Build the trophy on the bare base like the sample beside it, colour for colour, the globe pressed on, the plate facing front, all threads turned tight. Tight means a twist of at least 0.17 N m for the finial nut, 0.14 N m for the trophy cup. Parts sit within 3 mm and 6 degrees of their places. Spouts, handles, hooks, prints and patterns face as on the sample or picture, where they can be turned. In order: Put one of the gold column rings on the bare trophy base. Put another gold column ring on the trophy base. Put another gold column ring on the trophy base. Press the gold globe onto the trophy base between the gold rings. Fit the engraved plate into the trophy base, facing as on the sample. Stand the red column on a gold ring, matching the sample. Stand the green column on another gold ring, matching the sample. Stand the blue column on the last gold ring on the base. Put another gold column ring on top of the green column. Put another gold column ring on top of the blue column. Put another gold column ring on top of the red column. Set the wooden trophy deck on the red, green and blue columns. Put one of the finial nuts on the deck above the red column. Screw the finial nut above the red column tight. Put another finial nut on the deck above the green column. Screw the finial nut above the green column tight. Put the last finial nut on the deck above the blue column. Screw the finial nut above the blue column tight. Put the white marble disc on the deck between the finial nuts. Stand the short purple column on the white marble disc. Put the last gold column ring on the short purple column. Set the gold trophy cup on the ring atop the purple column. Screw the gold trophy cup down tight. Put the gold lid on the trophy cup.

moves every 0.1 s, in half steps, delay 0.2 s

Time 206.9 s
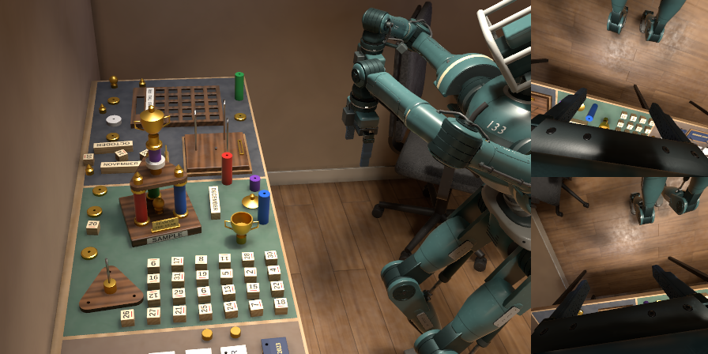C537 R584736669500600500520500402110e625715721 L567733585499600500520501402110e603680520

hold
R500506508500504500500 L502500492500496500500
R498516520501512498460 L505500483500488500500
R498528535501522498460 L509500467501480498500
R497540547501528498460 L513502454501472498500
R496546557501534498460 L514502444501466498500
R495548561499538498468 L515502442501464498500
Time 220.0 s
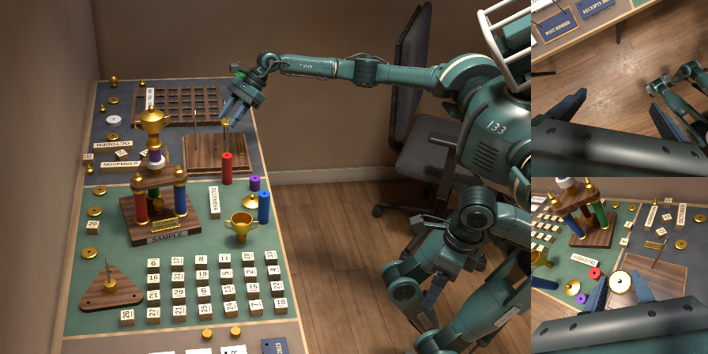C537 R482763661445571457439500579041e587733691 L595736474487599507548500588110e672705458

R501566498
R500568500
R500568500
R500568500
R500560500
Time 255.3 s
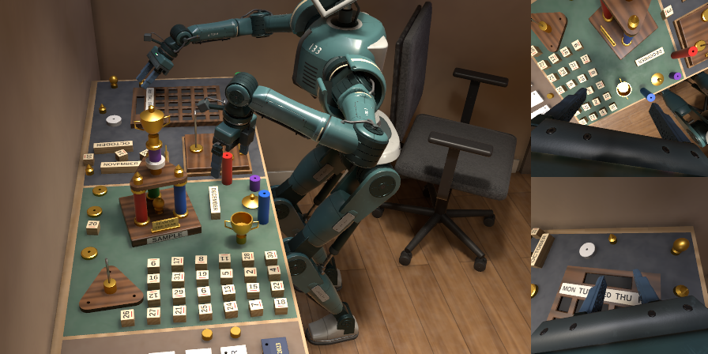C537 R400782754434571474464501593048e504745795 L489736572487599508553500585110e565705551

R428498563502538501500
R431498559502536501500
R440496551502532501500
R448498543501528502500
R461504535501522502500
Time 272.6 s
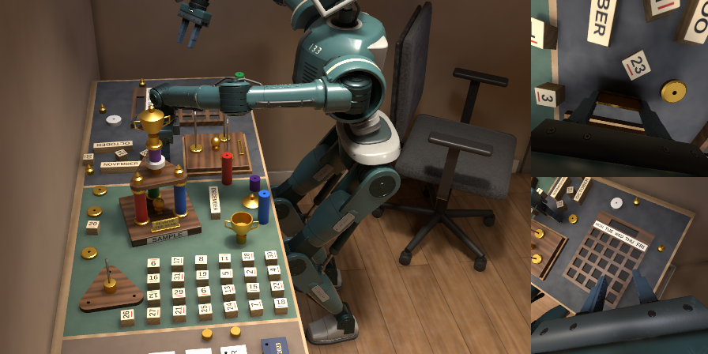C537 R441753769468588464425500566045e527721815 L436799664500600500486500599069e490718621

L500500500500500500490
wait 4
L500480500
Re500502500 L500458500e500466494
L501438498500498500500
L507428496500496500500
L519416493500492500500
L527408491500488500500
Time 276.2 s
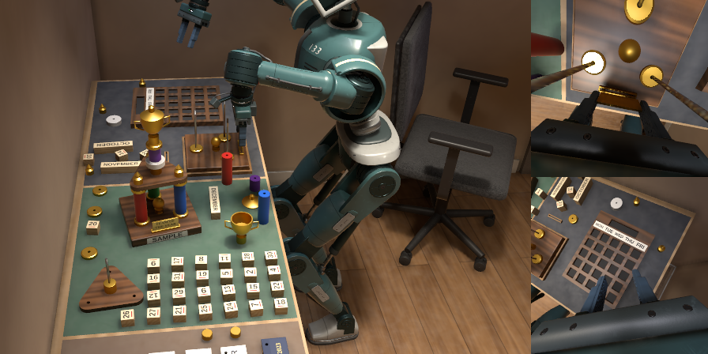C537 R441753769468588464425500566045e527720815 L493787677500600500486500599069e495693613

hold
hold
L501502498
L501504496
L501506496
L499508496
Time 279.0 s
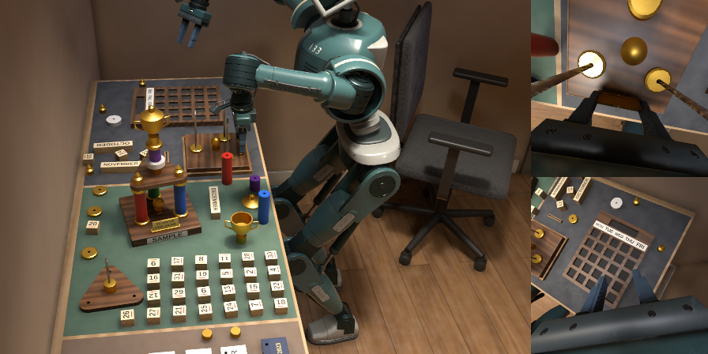C537 R441753769468588464425500566045e527720815 L493792676500600500486500599080e494696613

L500492500
L500474500
L501454498
L500436500
L500430492498502499500
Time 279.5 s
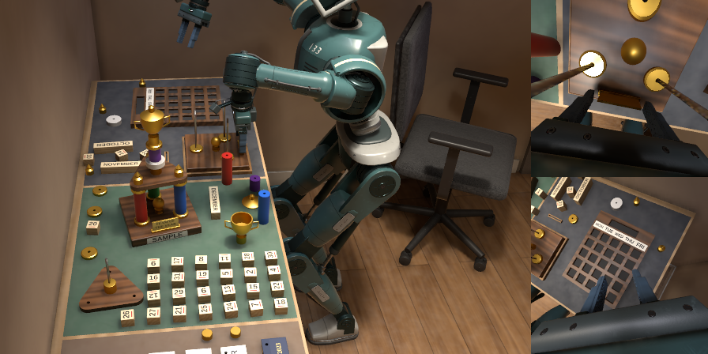C537 R441753769468588464425500566045e527720815 L493789676500600500486500599086e495693612

L499436475498506499500
L498446449500512500500
L498460420499518502500
L498472398499524502500
L498480389500526500500e564496393
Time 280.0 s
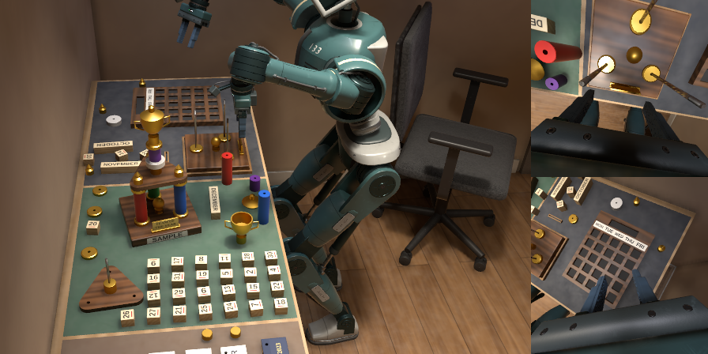C537 R441753769468587464425500566045e527720815 L493772668500600500492500600086e503685599

L499484387500524500500e572502400
L501488388500524500500
L505494389499524502500
L507498388498524501500
L510500386498524501500
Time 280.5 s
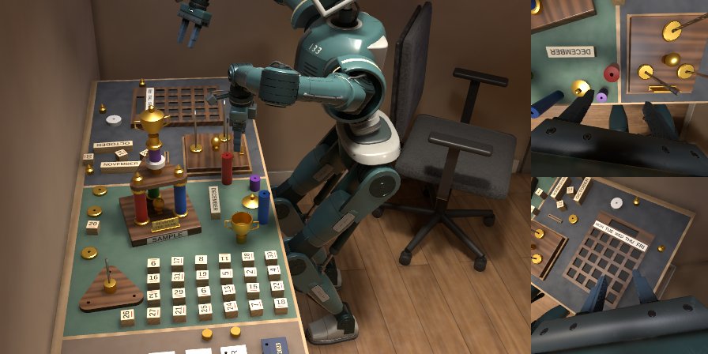C537 R441753769468587464425500566045e527720815 L493767635498600501517499599086e523687571

L510502386499524502500e606558426
L511502389501522504500e611566438
L515506388501520504500e619576449
L519508389502518507500
L522512388502518507500
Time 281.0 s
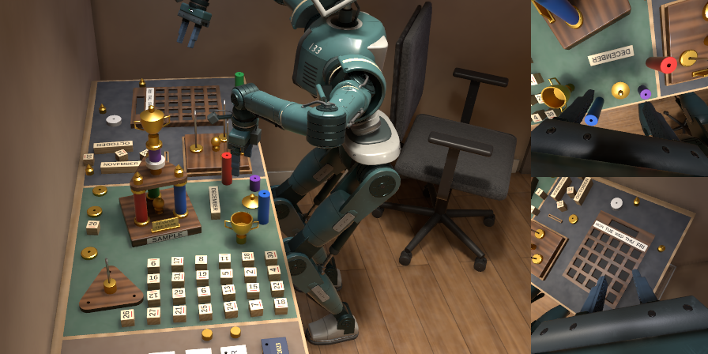C537 R441753769468587464425500566045e527720815 L496768609495600502536500593086e553703553

L521510391502518509500
L520510400504516509500
L518510416502514507500
L513508439501510504500
L509504463501506502500
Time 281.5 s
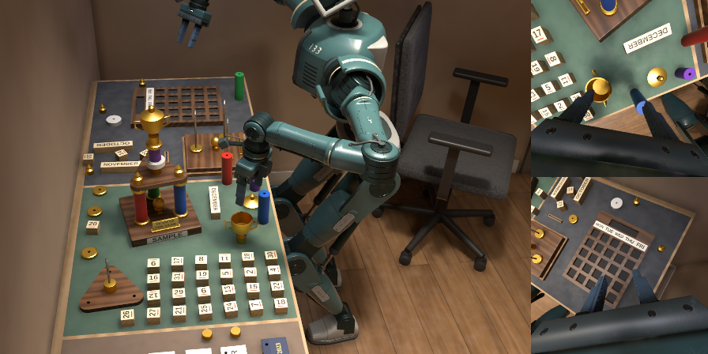C537 R441753769468587464425500566045e527720815 L502771581489599507550500587086e580719551

L502502484
L499500496
hold
hold
hold
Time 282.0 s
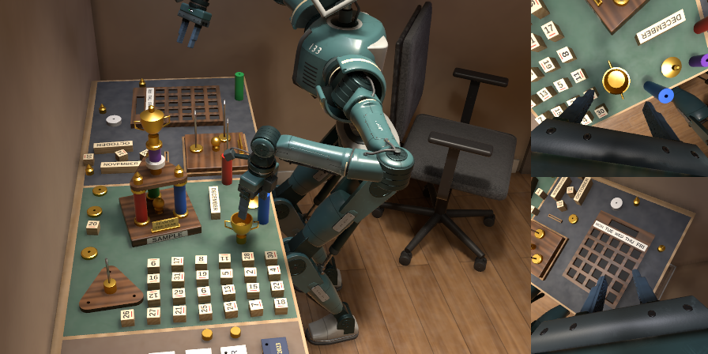C537 R441753769468588464425500566045e527720815 L504771574487599508553500585086e583721552

B500503497
B499507494
B498511490
B498514487
B498517484
B497521481
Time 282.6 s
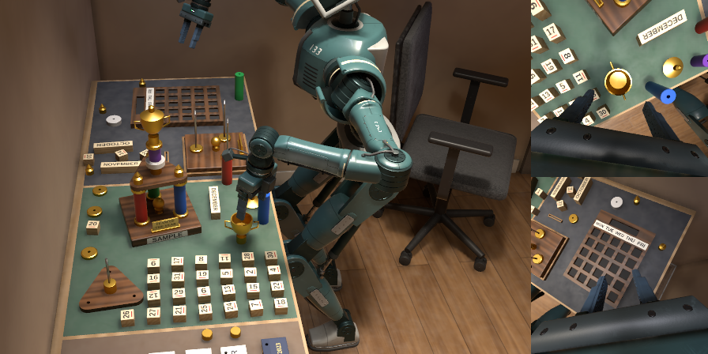C537 R445753769467587465427500568045e532720812 L502771572488599508555500583086e581721548

L501500498 B496524478
B496527475
B496530472
B496533469
B496535468
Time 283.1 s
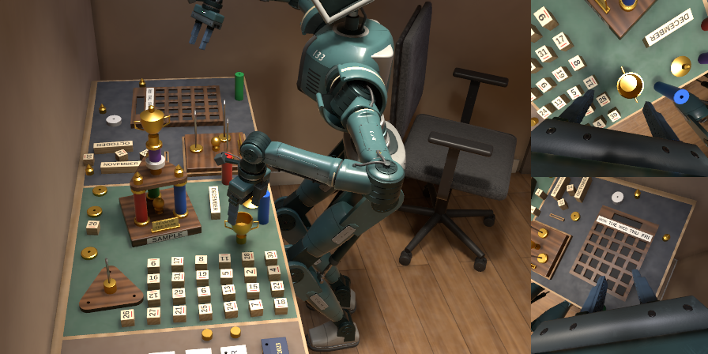C537 R454753767464587467432500574045e546720802 L497771566488599509561500579086e572721535

B496536466
B495537465
B495538464
B495539464
B495540463
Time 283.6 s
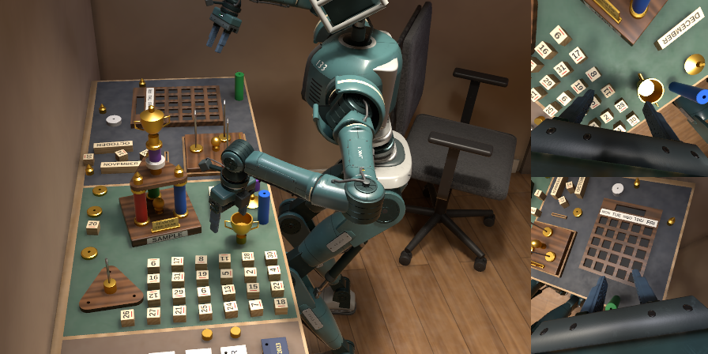C537 R470753762461587472442500581045e566720785 L487771558490599510571500571086e558721517

B495540463
B496539464
B496538465
B495537465
B495535467
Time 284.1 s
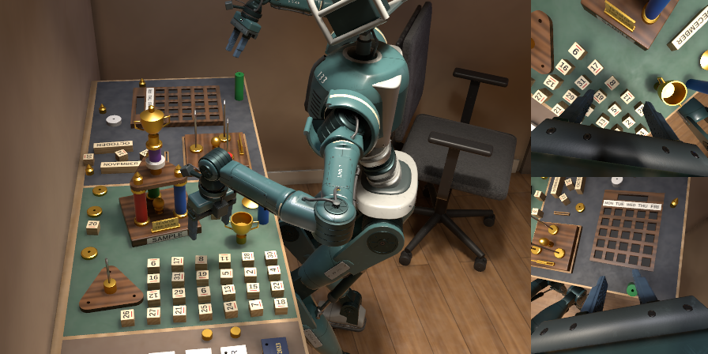C537 R487753754457587478455500589045e584720765 L473771549491599512580500559086e539721500

B496534469
B496531471
B496528474
B496526476
B497523479
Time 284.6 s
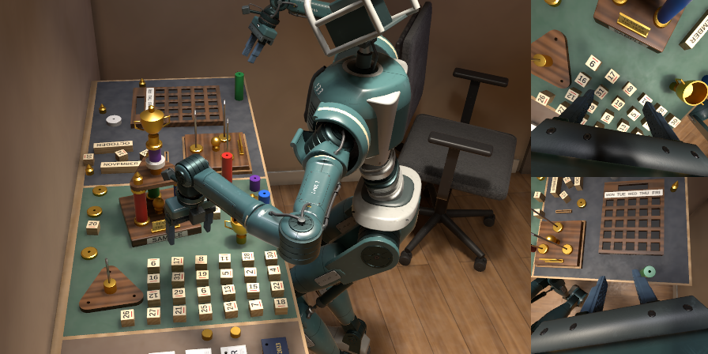C537 R498753746455588483464500593045e597720746 L464772544493599513586500551086e523721487

B498519482
B498515485
B498512488
B499509492
B499505496
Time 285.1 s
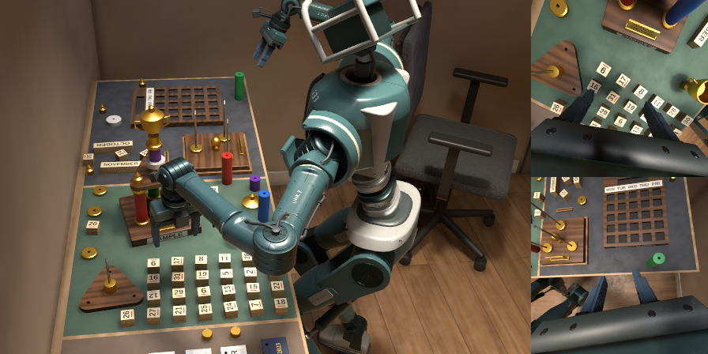C537 R506753741454588486471500596045e603720735 L457771542493599513590500545086e513721482

hold
hold
R500500500
hold
hold
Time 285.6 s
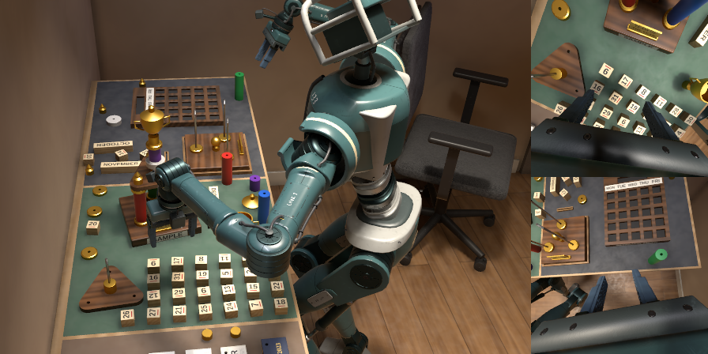C537 R507753740454588486472500596045e604720733 L456771541493599513590500544086e512721481

hold
R496502478500496500500
R492504454500494500504
R487506428500490500500
R484506410500486500500
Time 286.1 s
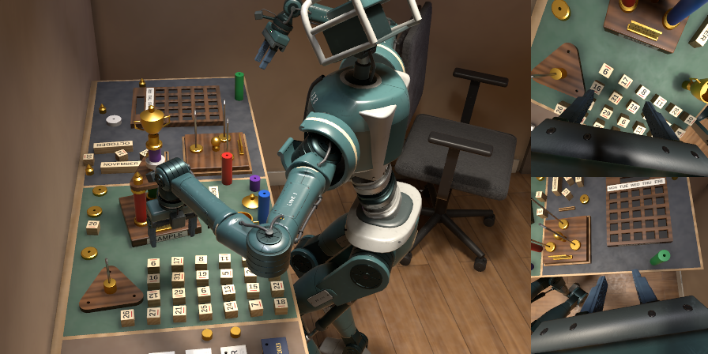C537 R506753735454588486470500595045e604720733 L456771541493599513590500544086e512721481

R482508397500484500500
R481508393500482500500
R481508391500482500500
R483508391500482500500
R486508390501484498500
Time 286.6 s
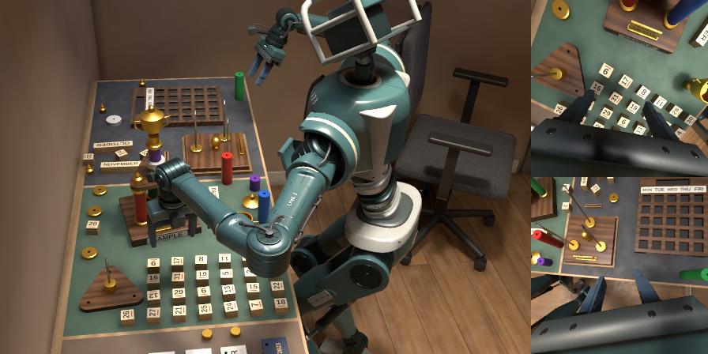C537 R501755708457588479456499590049e596725734 L456771541493599513590500544086e512721481

R488508390501484496500
R492506390502484492500
R495504393505484489500e403520489
R500506392510484486500e389514481
R499508394513484485500
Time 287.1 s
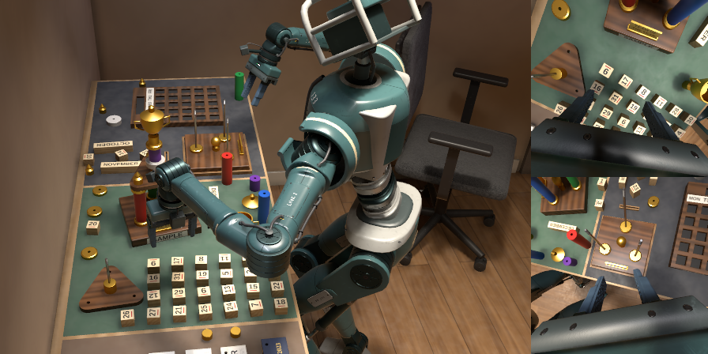C537 R499757679465590476443500582049e576733733 L456771541493599513590500544086e512721481

R491512393510482486500
R479518400510480488500
R463526410507480491500
R452532420505478495500
R450532434503478497500
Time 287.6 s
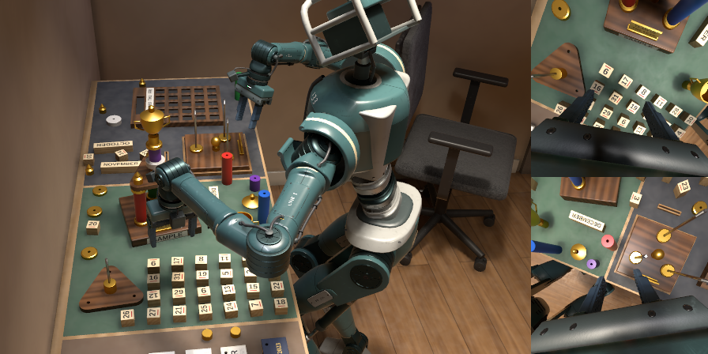C537 R494762652480596480430500572049e545736721 L456771541493599513590500544086e512721481

R455530446502482499500
R467530462500488500500
R477528477500492500500
R488520490
R495510496
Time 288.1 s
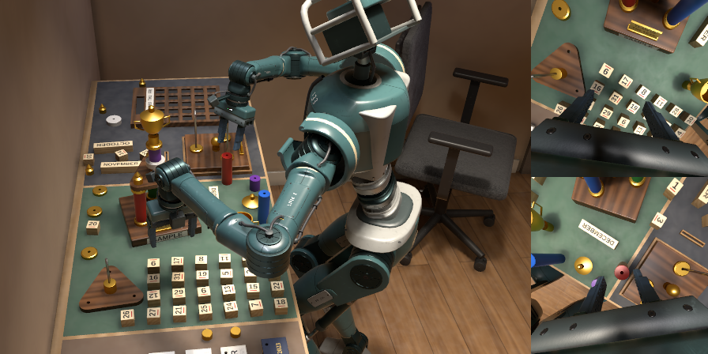C537 R484770639485597480421500561049e532739710 L456771541493599513590500544086e512721481

R499506498
hold
hold
hold
R501514504
R501530504
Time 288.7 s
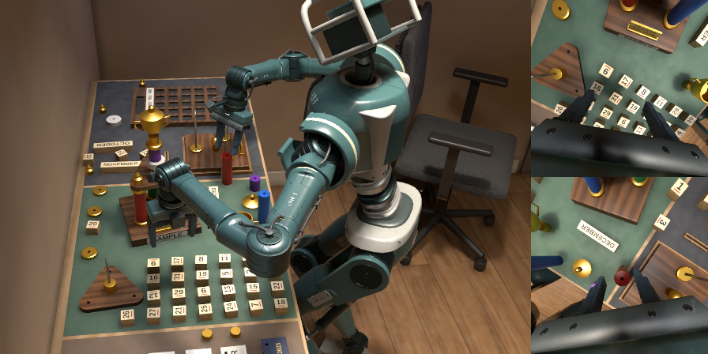C537 R483772638485597479420500561049e532740709 L456771541493599513590500544086e512721481

R501540504500498500500
R501544502
R500544500
R500540500
R500532500
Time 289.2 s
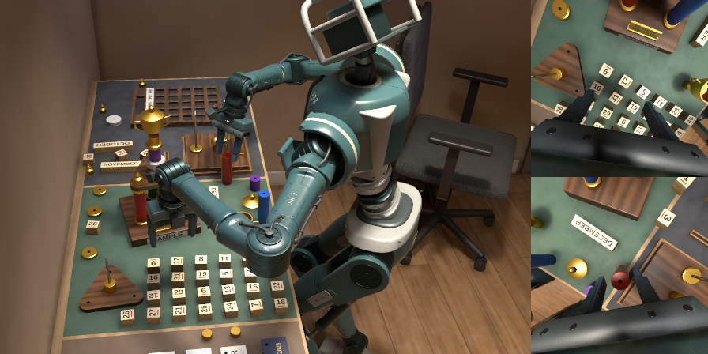C537 R484781639485597479420500560049e535744709 L456771541493599513590500544086e512721481

R500522500
R500510500
hold
hold
R500500500500500500460
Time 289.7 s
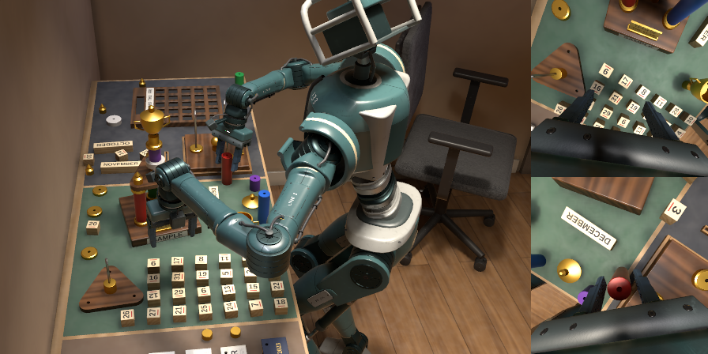C537 R484787639485597479420500560049e536746709 L456771541493599513590500544086e512721481

R500500500500500500460
R500500500500500500460
R500500500500500500466
hold
hold
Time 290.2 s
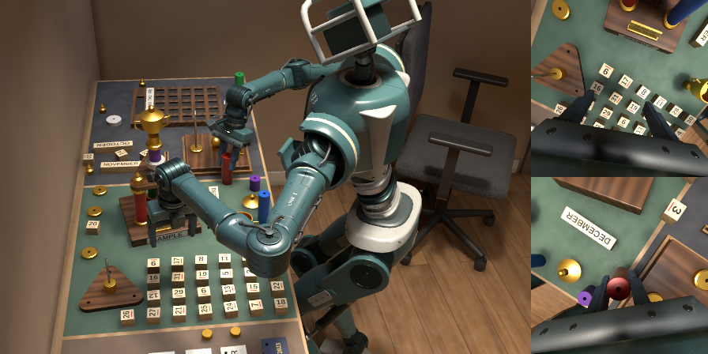C537 R484787639485597479420500560031e536746709 L456771541493599513590500544086e512721481

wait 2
R500478500
R499454502
R503432505500502500500
R509424513500504500500
R514410523500506500500
R519402535500508500500
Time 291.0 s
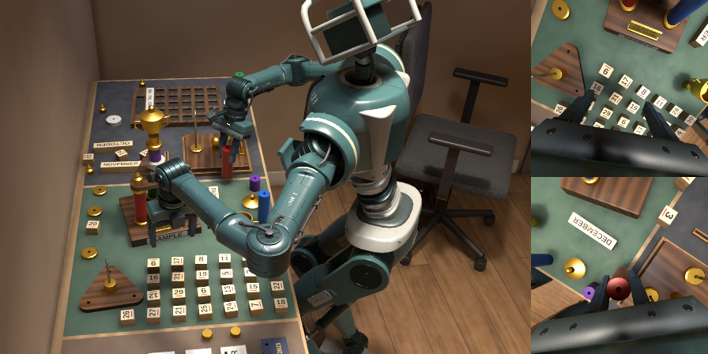C537 R484776640484597479421500561031e534741711 L456771541494599513590500544086e512721481

R520400541500512500500
R516400546500514500500
R506408552501518498500e516430530
R499422556501520498500e524432532
R496440557500520500500e528448527
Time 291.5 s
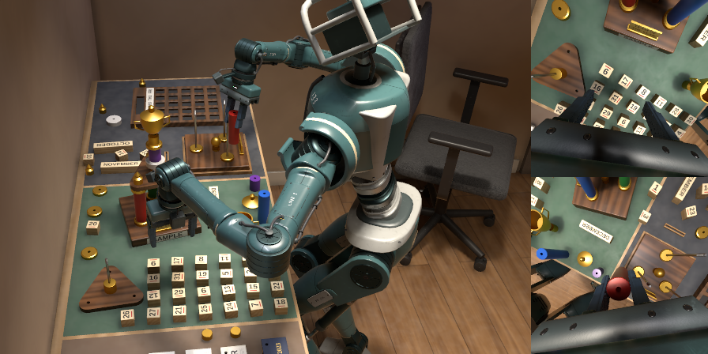C537 R489750650482596481427500568031e537726718 L456771541494599513590500544086e512721481

R497460553500516500500e532458526
R496480543500512500500e527468520
R497496526500508500500e518492511
R498504514e507504504
Re502502501
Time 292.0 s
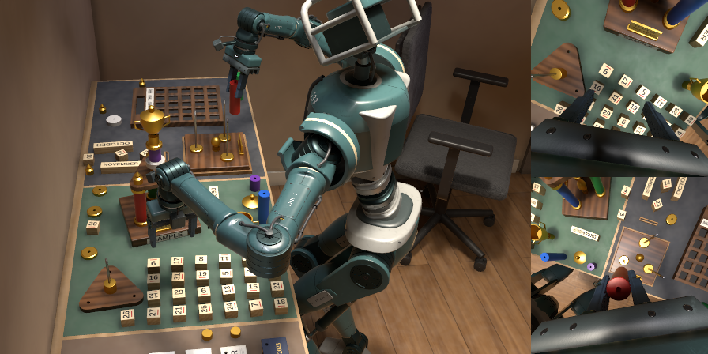C537 R488738663480596484438500578031e544716724 L456771541494599513590500544086e512721481

R499502502
hold
R500502500
hold
hold
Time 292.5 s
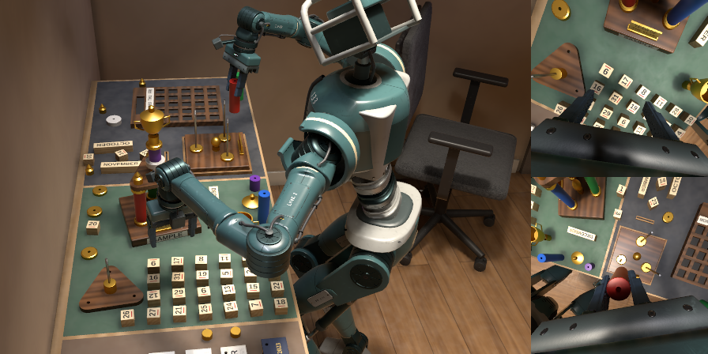C537 R488739664479597484439500579031e544717724 L456771541494599513590500544086e512721481

hold
R493502496
R486506490
R482506484
R482506484
R485506487
R490508493
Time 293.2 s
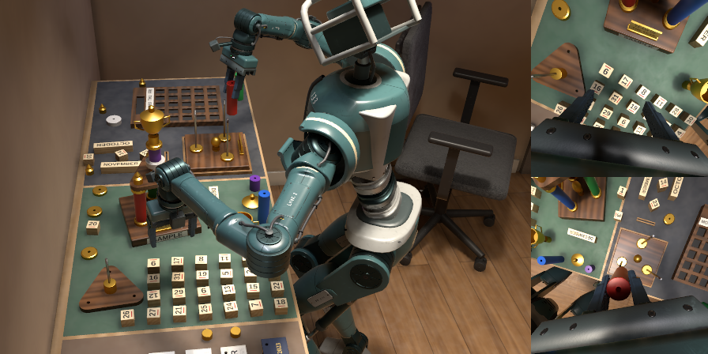C537 R484740662480597484439500579031e541717722 L456771541493599513590500544086e512721481

R495508496
R499510498
R500510500
R500512500
R500514500
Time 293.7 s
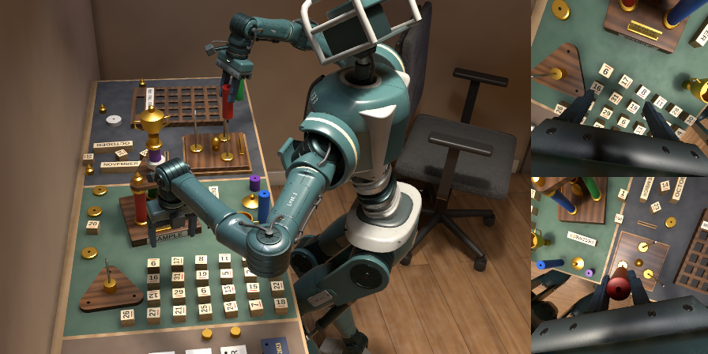C537 R483743661480597484439500579031e540718721 L456771541493599513590500544086e512721481

R500518500
R500520500
R500518500
R500510500
R500504500
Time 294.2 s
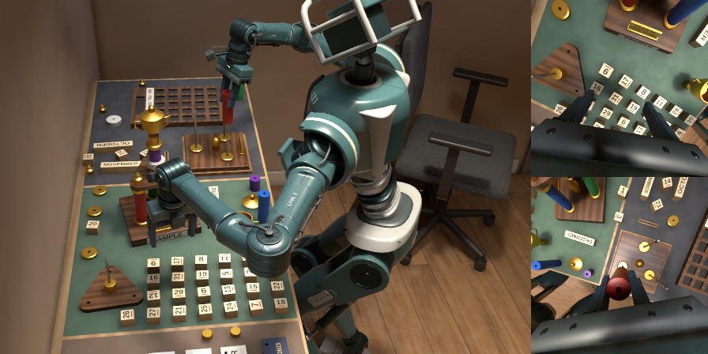C537 R483747661480597484439500579031e541721721 L456771541493599513590500544086e512721481

hold
hold
R500502500
R500520500
R500542500
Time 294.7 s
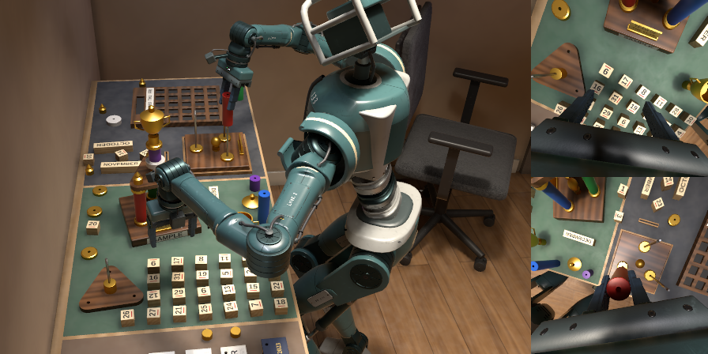C537 R483748661479597484439500579031e541721721 L456771541493599513590500544086e512721481

R500560500
R501570498
R502576499
R502574501
R500566500
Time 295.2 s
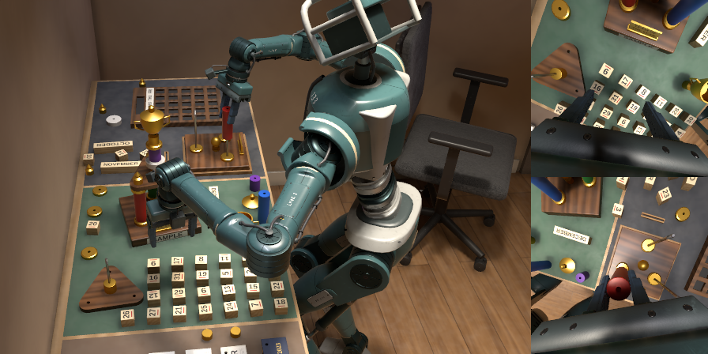C537 R483764660480597484439500579031e544729722 L456771541494599513590500544086e512721481

R501556498
R501540498
R501524498
R501510498
hold
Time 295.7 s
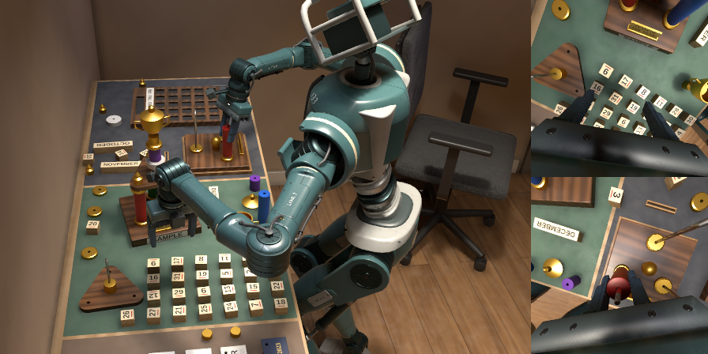C537 R483777661480597484439500579031e546735722 L456771541494599513590500544086e512721481

hold
R500500500
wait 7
R500500500500500500513
hold
hold
hold
R500496500
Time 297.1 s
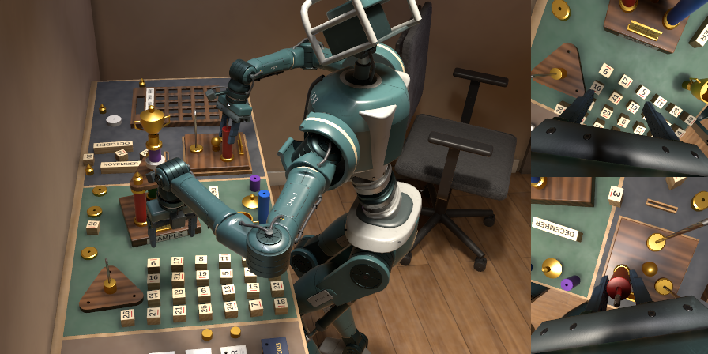C537 R483777660480597484439500579044e546735722 L456771541493599513590500544086e512721481

R500478500
R500456500
R500436500
R502428501
R500426506
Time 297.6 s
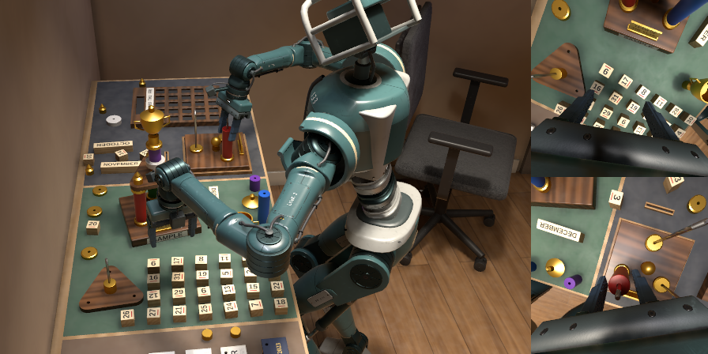C537 R483769661479597484439500579044e545731722 L456771541493599513590500544086e512721481

R501432517499500502504
R503450547
R507468577497500503500
R510480596495500505500
R511484607495500505500
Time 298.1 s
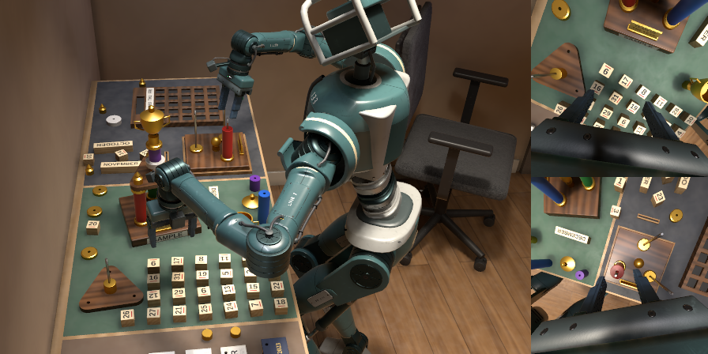C537 R483754667478596484439500579048e549725726 L456771541494599513590500544086e512721481

R510488611496500505500
R510494611
R510502611499500502500
R510510611
R510516609500502500500
